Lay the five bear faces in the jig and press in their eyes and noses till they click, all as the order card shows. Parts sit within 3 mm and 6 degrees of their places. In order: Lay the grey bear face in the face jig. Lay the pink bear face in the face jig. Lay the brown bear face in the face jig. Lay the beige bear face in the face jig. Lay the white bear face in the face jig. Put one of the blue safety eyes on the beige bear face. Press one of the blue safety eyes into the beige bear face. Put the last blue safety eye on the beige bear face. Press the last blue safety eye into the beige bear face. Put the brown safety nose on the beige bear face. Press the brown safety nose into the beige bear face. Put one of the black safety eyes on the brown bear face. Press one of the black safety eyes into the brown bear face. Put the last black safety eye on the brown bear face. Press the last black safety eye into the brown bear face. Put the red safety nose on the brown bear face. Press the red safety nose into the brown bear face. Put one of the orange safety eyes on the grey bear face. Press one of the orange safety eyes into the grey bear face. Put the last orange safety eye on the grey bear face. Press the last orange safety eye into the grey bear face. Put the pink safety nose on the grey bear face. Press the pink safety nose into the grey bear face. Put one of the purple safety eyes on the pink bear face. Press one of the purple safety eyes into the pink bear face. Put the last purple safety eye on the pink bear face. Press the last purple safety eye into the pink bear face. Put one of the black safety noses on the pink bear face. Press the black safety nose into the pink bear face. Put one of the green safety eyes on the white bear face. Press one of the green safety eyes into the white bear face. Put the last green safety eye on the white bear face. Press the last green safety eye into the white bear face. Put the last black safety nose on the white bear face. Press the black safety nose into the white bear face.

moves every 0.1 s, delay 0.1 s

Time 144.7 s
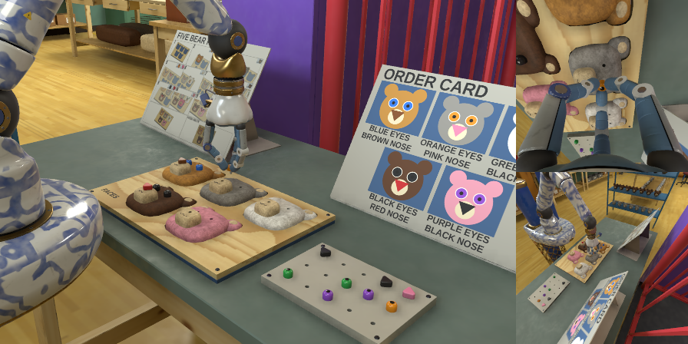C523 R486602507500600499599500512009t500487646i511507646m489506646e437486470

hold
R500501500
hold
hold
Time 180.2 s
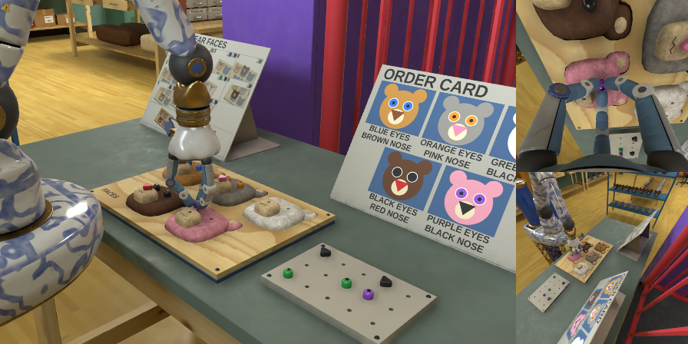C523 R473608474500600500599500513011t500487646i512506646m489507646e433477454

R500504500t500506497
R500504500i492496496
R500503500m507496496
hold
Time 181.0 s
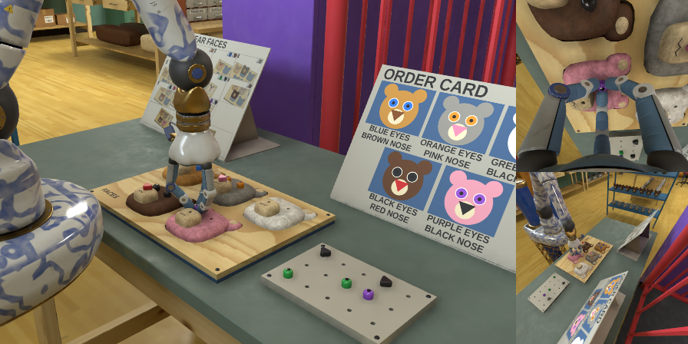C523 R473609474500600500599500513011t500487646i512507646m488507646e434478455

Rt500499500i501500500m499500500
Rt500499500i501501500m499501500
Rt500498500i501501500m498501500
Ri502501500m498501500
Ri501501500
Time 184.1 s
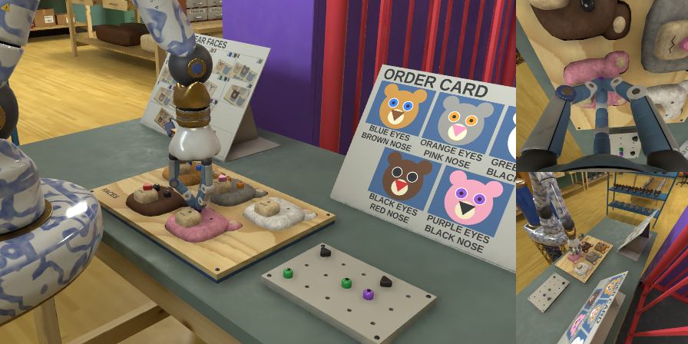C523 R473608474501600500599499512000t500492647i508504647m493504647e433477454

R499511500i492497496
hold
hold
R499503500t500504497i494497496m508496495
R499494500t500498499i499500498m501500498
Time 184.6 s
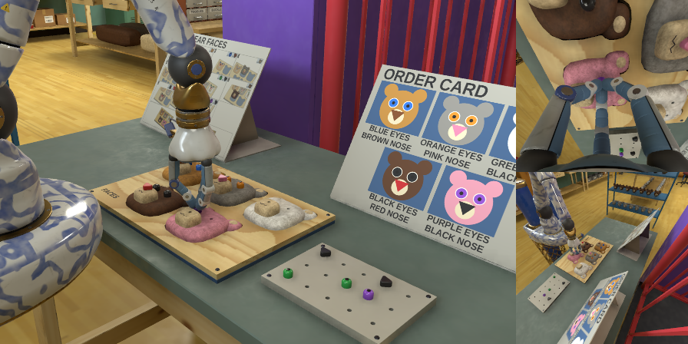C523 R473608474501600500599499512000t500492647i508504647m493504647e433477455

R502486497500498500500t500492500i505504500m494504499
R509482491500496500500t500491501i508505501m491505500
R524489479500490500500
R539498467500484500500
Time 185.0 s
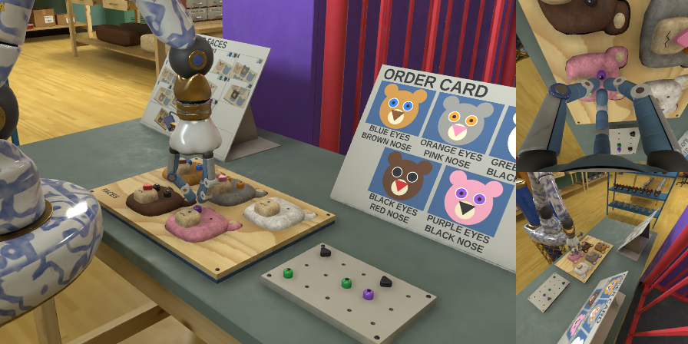C523 R474603473501600500599499515011t500486646i511506646m489506646e430475451

R548502459500478500500
R552502454499474500500
R553503453499471500500
R553503453499469500500
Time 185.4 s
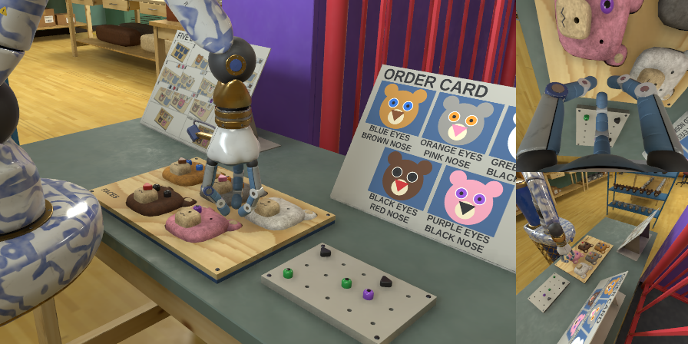C523 R494603457500600501590500544019t500483647i515508647m485509646e442478445

R554503453499469499500
R554503453500469499500
R554503453500469499500
R553503453499470499500
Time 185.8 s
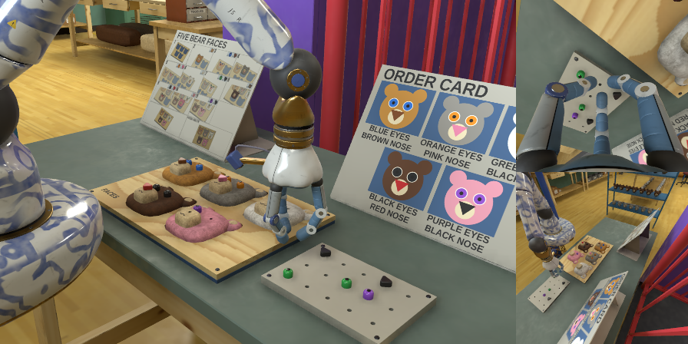C523 R517604437499600501561500579019t500483647i515508647m485509646e457487434

R548503458499473499500
R539503466500477499500
R527502477500483499500
R518501486499489499500
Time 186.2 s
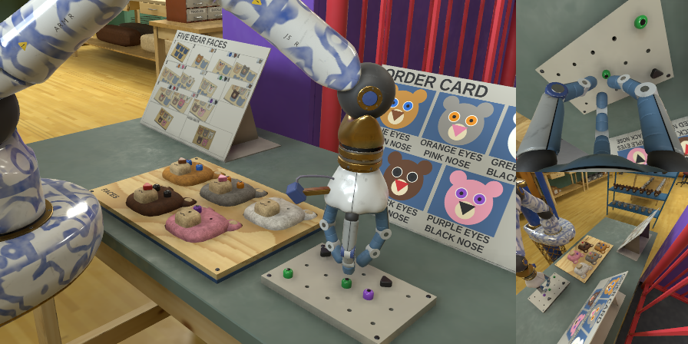C523 R538605420499600501525500597019t500483647i515508647m485509646e469500423

R509500494
hold
R500500501500500499500
hold
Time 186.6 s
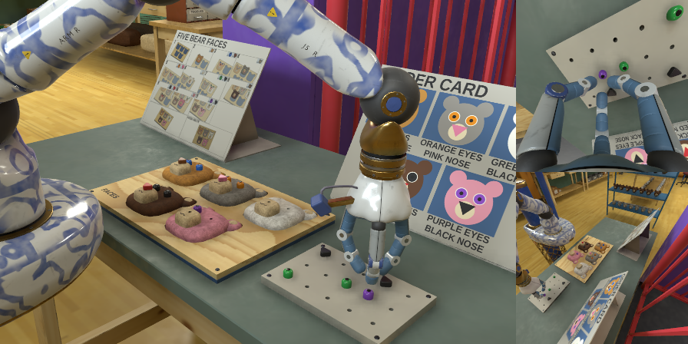C523 R543606416499600500515500599019t500483647i515508647m485509646e472504420

R500500500
R500503500
R500508500
R500516501
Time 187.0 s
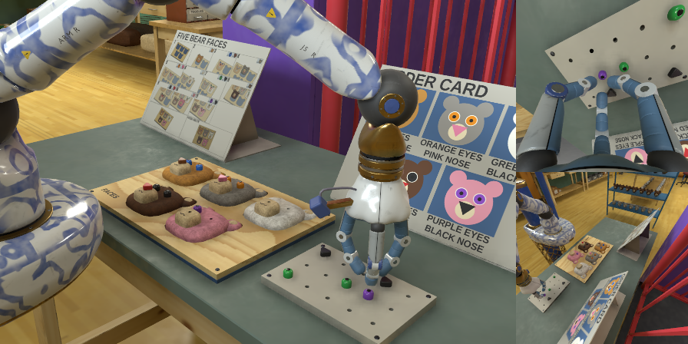C523 R543607416500600500515500599019t500483647i515508647m485509646e472504420

R499521501
R500518500
R500512500
R500506500
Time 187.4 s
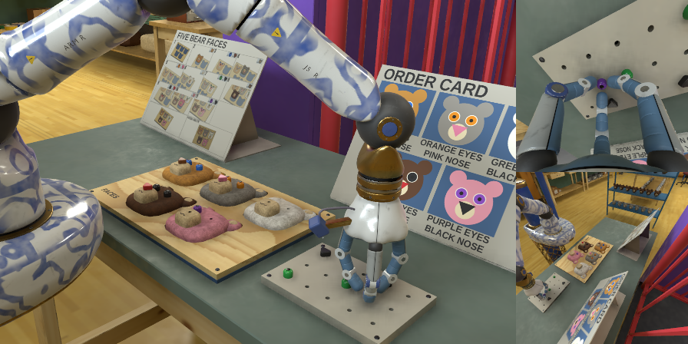C523 R543615416500600500515500599019t500483647i515508647m485509646e474508420

hold
Rt500499500
hold
Rt500503500i498499500m502499500
Rt500505500i496498500m504498500
Rt500505500
Rt500505500i496498500m504498500
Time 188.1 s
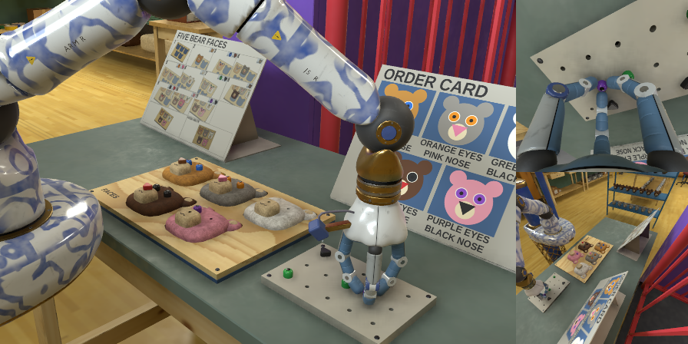C523 R542615416500600500515500599015t500485647i514508646m486508646e474508420

Rt500503498i496498498m504498498
Rt500509495i489494493m511493493
Rt500514492i482490488m517490488
Rt500515492i482490488m518490488
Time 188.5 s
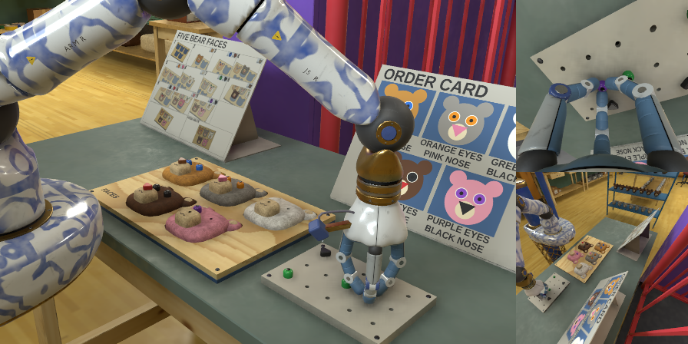C523 R543615416500600500515500599010t500487646i512507646m488507646e474508420

Rm517490489
R500499500
R500497500
R500495500
R499493500
R500491500
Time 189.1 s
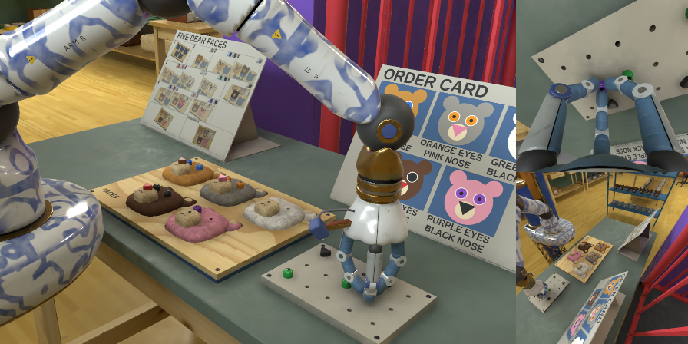C523 R543614416500600500515500599009t500488646i511506646m489506646e474507420

R500488500
R499483501
R497477502
R487472511
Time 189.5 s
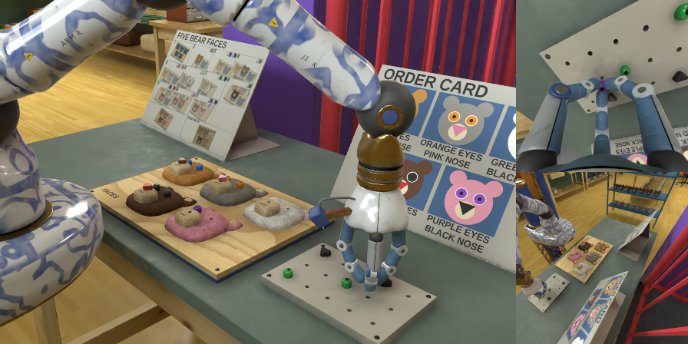C523 R542609416500600500515500599009t500488646i511506646m489506646e472504420

R475471522
R464479532
R458490536
R456497539
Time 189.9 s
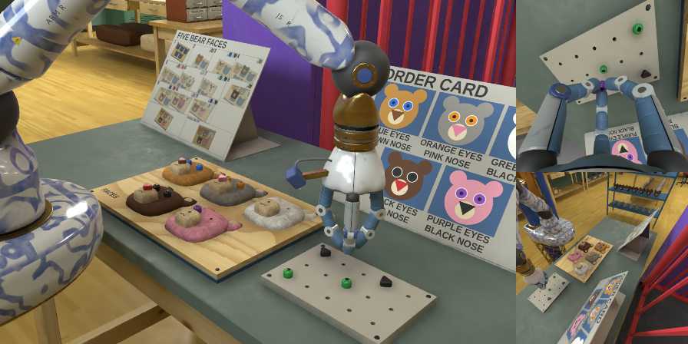C523 R533598424501600500515500599009t500488646i511507646m489506646e463492424

R454499540
R454500540
R455500539
R455500540
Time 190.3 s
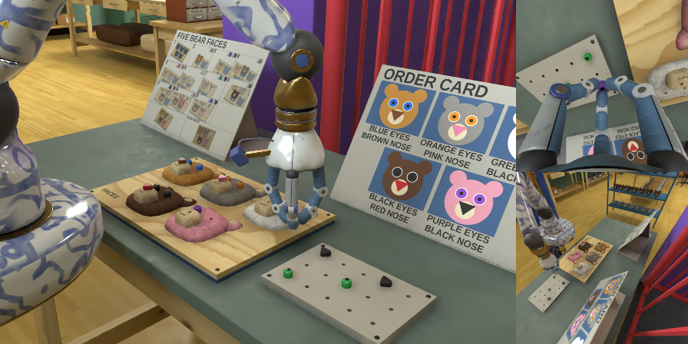C523 R513597440501600500515500599009t500488646i511507646m489506646e451482432

R455500539
R455500539
R456502538
R462509533
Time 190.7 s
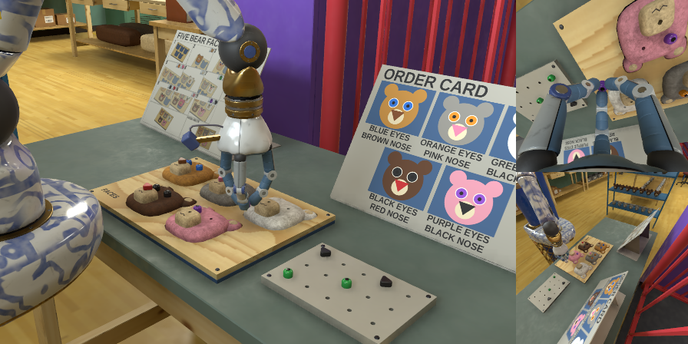C523 R493597457501600499516500599009t500488646i511507646m489506646e439476438

R471516526
R484517515i483489489m517491489
R494515505501500500500
R499508500
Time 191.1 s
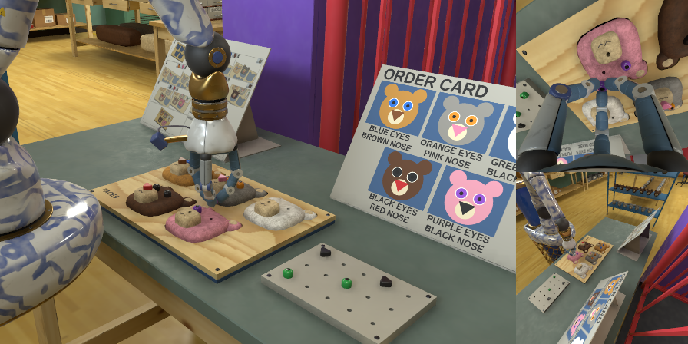C523 R480603467500600499515501599009t500488646i511506646m489506646e437476443

R500503499
hold
hold
Rt500513493i485491491m515492491
R499501500t500511495i487492493m513493493
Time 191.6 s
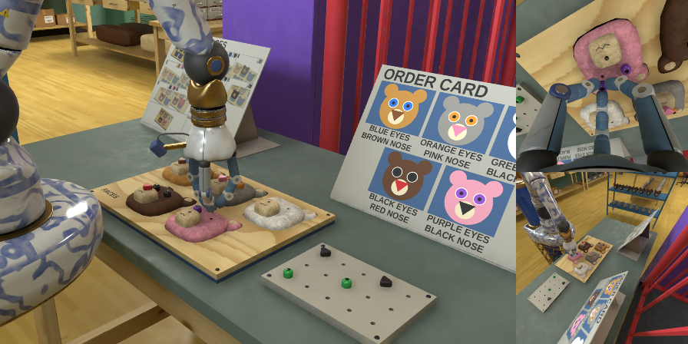C523 R480605467500600500515500599009t500488646i512506646m489506646e438476443

R498504499t500509495i489493494m510495494
R498505499t500508496i490494495m509495495
R499505500t500507496i491494495
R500505500m508496496
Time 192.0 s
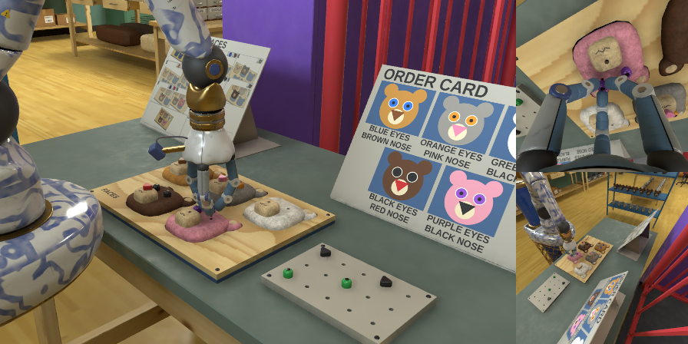C523 R480607467500600500515500599010t500488646i512507646m489507646e439477444

R500505500t500506497i492495495
R500505500m507496496
R500505500i492495496
R500503500
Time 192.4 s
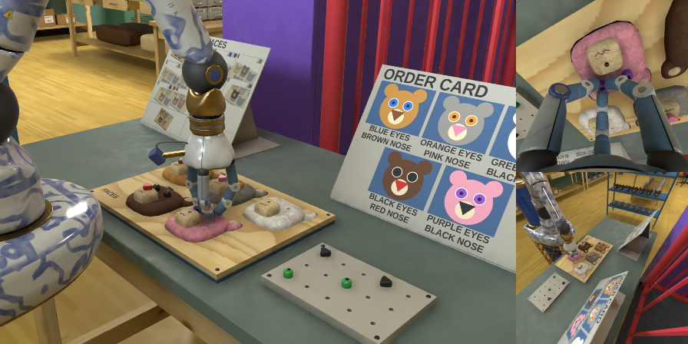C523 R480609467500600500515500599011t500487646i512506646m489507646e441478444

R500501500i492496496m507496497
hold
hold
Rt500504498i495497497m505497497
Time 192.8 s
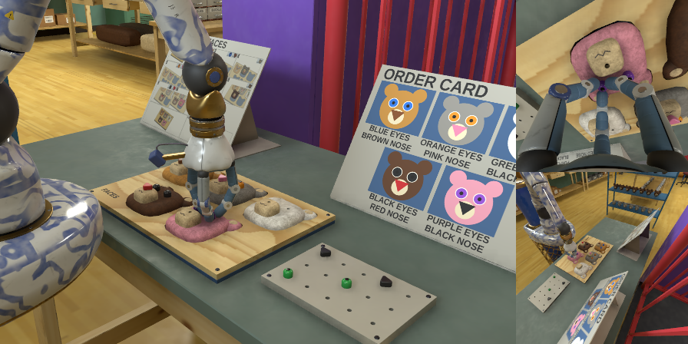C523 R480609467500600500515500599011t500487646i512507646m488507646e441478445

Rt500501499i499499499m501499499
Rt500499500i501500500m499500500
Rt500499500i501501500m499501500
Rt500498500i502501500m498501500
Rm498501500
hold
Rt500498500
R500498500i500501500
R500494500
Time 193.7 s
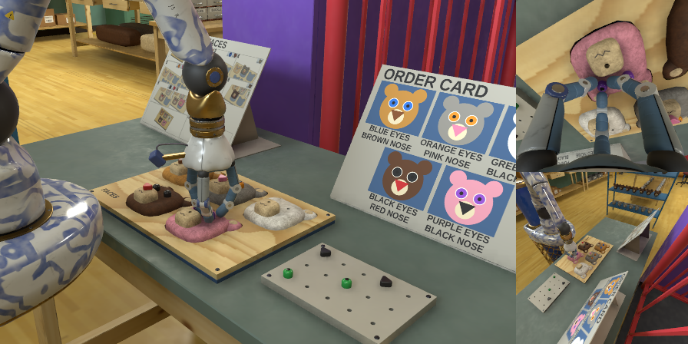C523 R480610467500600500515500599017t500484646i515508646m485508646e441478445

R500491500
R500493500i501500500
hold
R500500500
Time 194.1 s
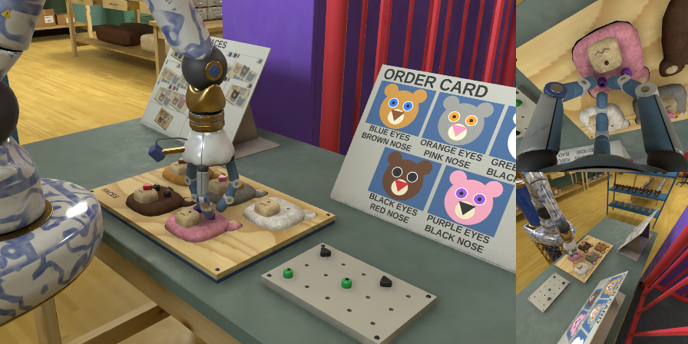C523 R480607467501600500515500599019t500483646i515509646m485508646e439477444

hold
Rt500503500i497499500m503498500
Rt500504500i496498500m504498500
R500501499t500504500m504498500
Rt500504500i496498500m504498500
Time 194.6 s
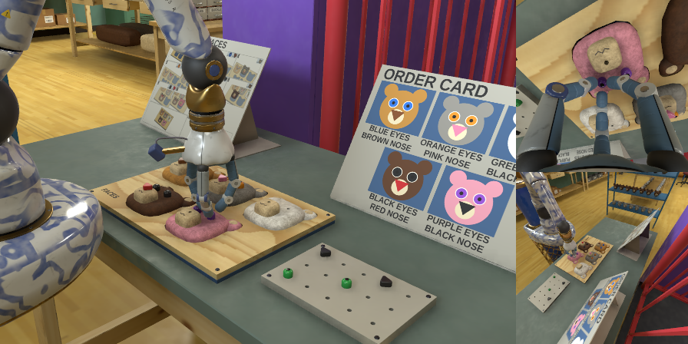C523 R480607467500600500515500599013t500486646i513507646m488507646e440477444

R500502500t500504500i496498500m504498500
R500503500t500504500i496498500m504498500
R500505500t500504500i496498500m504497500
R500508500t500501500i499500500m501499500
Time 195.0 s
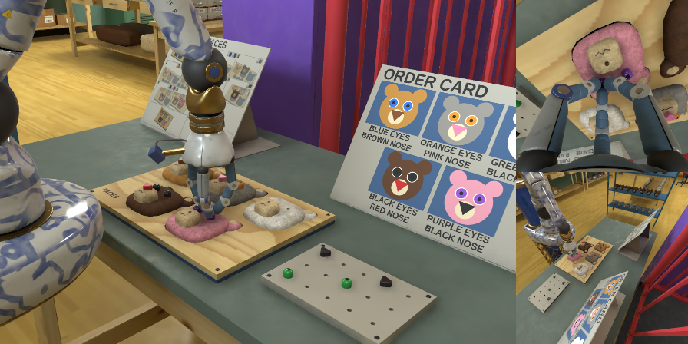C523 R480608467501600500515500599004t500490646i509505647m492505647e440477444

R500510500t500504497i493496496m507496496
R500510500500500501500
hold
R499508499
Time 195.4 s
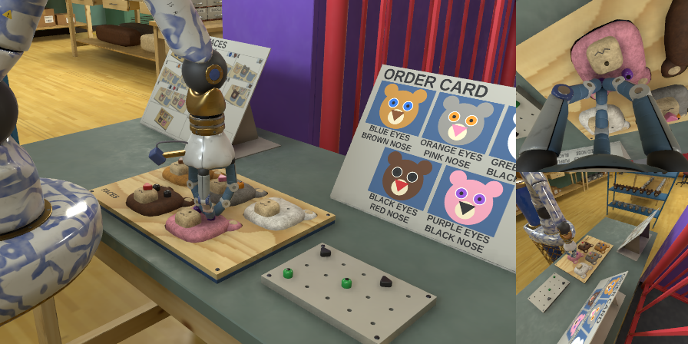C523 R480608467501600500515499599003t500490646i509504646m492504646e441478444

hold
R499506499m506497497
R499499499t500501500i497500499m502500499
R501491498t500495500i503503500m496503500
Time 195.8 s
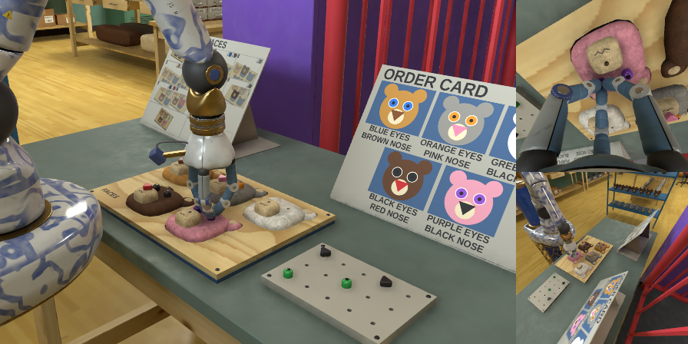C523 R480608467501600501515499599003t500490646i509504646m492504646e441478444

R505486496500498500500t500492501i506504501m493505501
R514486493500496500500
R530492487500494500500t500496501
R544498481500492500500
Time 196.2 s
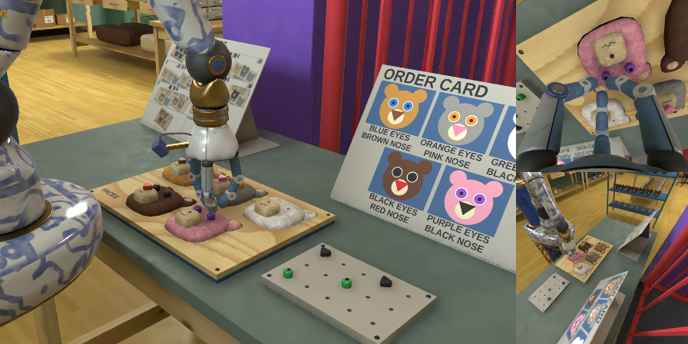C523 R483604466500600500513500599015t500484646i513507646m487508646e439476442

R553501475499490500500
R557503473499488500500
R559504472500487500500
R556504474500488499500
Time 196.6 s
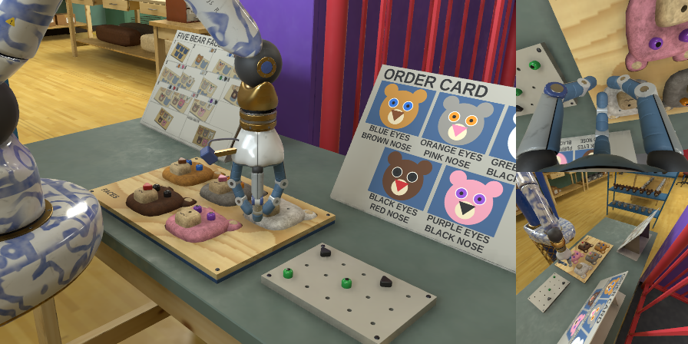C523 R504604457499600500498500600019t500482647i515508647m485509647e451483437

R549503477500489499500
R540503482500490499500
R526502488500493499500
R515501493499495499500
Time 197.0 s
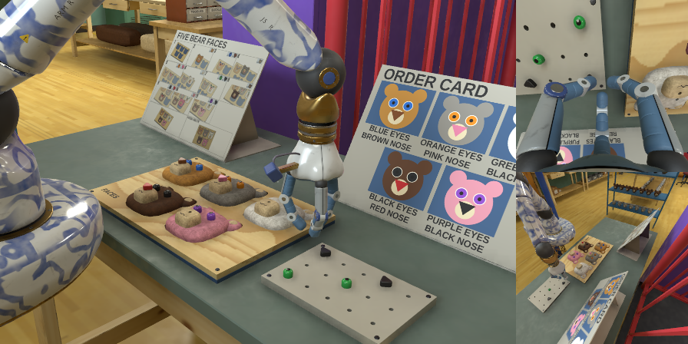C523 R527605447499600501480499598019t500482647i515508647m485509647e465494430

R506500497
R502500499
R500500500500500499500
hold
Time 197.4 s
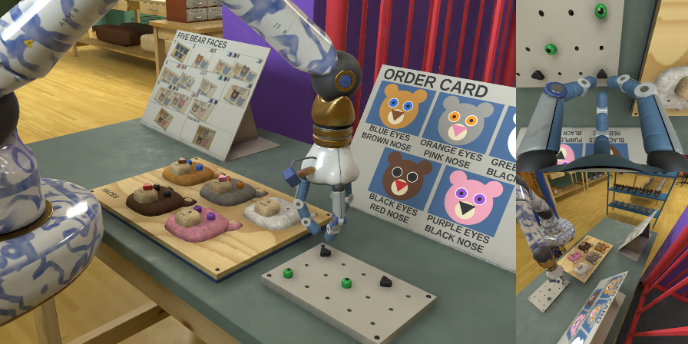C523 R529606445499600500477500597019t500482647i515508647m485509647e465495430

hold
R500504500
R500509500500499500500
R500516500500498500500
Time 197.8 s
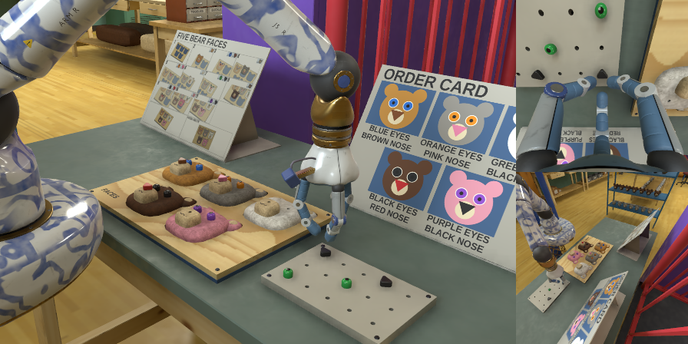C523 R529606445500600500477500597019t500482647i515508647m485509647e466495430

R499521500
R499519500
R499513500
R500505500
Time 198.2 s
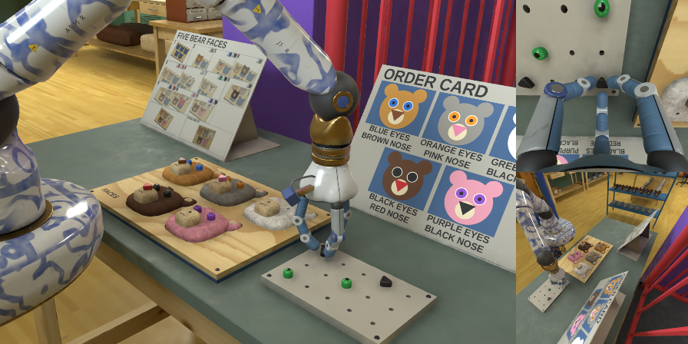C523 R529615445500600500475500597019t500482647i515508647m485509647e469499431

hold
Ri501501500
Rm499500500
Rt500503500i498499500m502499500
R500501500t500505500i496498500m504497500
Rt500505500
Rt500505500i496498500m504497500
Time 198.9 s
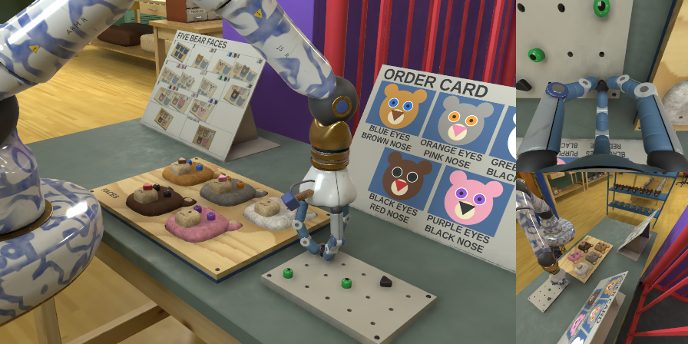C523 R529615445500600500475500597013t500486647i513507646m488507646e469499431

Rt500503498i497498498m503498498
Rt500508496i490494494m510494494
Rt500513492i483490489m516490489
Rt500514492i482490488m518490488
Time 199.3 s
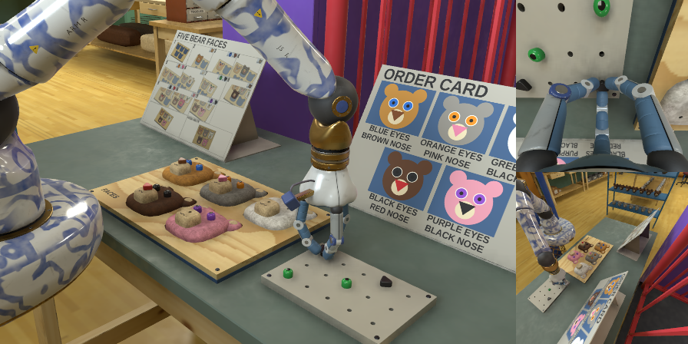C523 R529615445500600500475500597010t500487646i512506646m489507646e469499431

Ri483490489m517490489
R500499500
R500497500
R500495500
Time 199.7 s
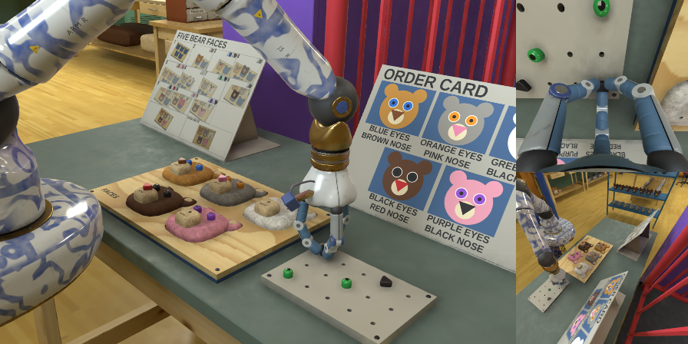C523 R529615445500600500475500597009t500488646i511506645m489506646e469499431

R500493500
R500491500
R499489501
R492489503
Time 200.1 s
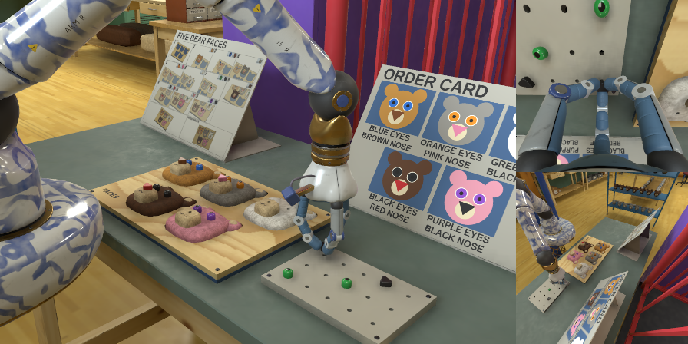C523 R529612445500600500475500597009t500488646i511506645m489506646e467497430

R483490506
R470490511
R459491515500499500500
R452491518
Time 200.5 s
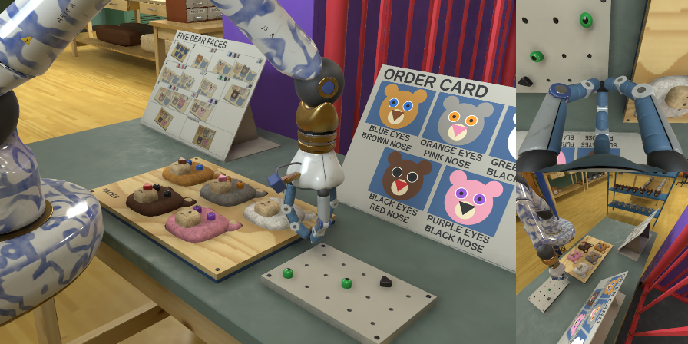C523 R520607449500600500475500597009t500488646i511506645m489506646e459489432

R448490520
R448490520
R447490520
R447491520
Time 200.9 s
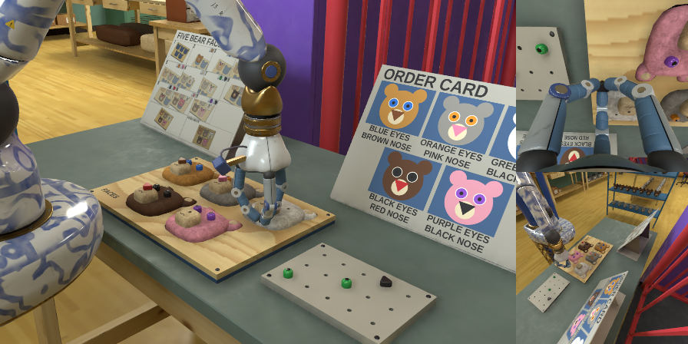C523 R498603456501600500474501597009t500488646i511506645m489506646e445479436

R448491519501499501500
R454493517
R461495515
R474499511
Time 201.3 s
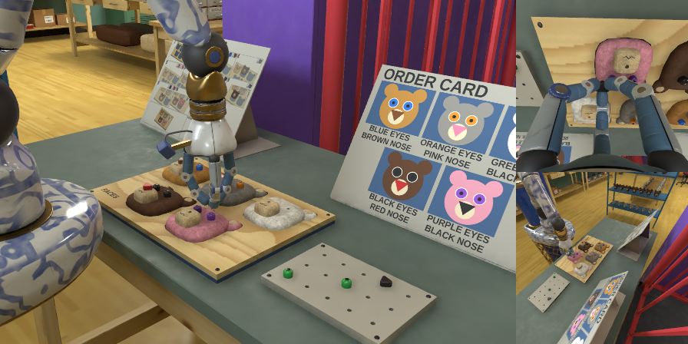C523 R479600463501600500474500596009t500488646i511506645m489506646e434474437

R485502506
R494503502
R499501501500500501500
R500500500
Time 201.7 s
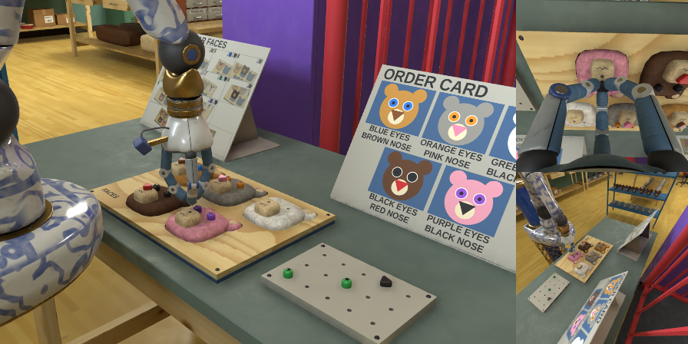C523 R471601466501600500474500596009t500488646i511506645m489506646e430472438

hold
Rt500512494i484492490m515491490
R499502499t500510495i487494492m513492492
R498504498t500508496i489495494m511493494
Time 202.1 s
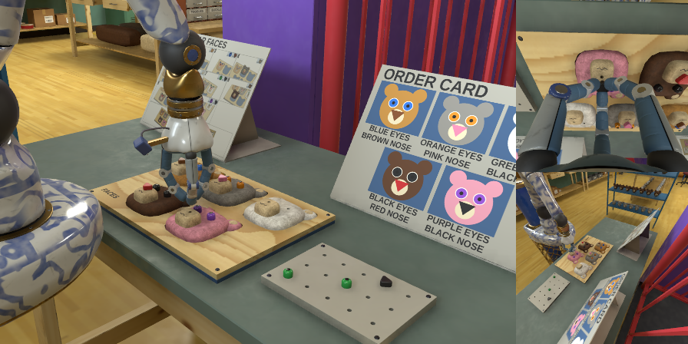C523 R471601466500600500474500596009t500488646i511506645m489506646e430472438

R499505498t500507497i490495495m510494495
R500505499t500506497i491495495m509495495
R500505500i492496496m509495495
R500505500t500506497m508495495
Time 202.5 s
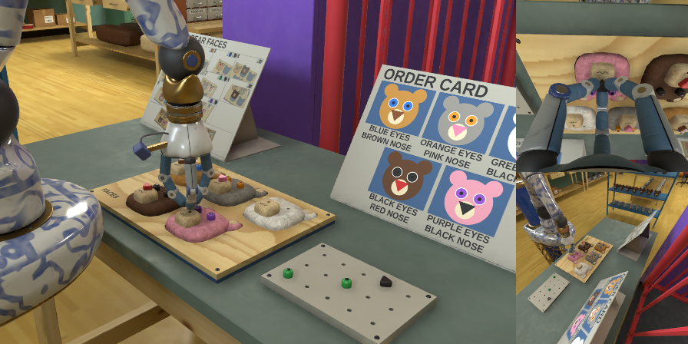C523 R470603465500600500474500596010t500488646i511506646m489507646e432473439

R500505500
R500505500i492496496m508495496
Ri493496496m508496496
hold
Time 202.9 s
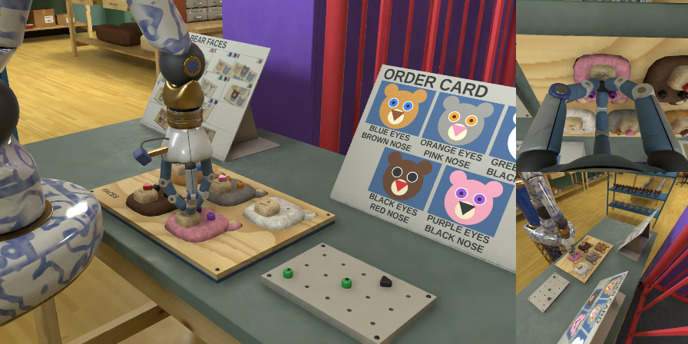C523 R470605465500600500474500596010t500488646i511506646m489507646e434474439

Rt500505498
hold
Ri493497497m507496497
Rt500502499i497499499m503498499
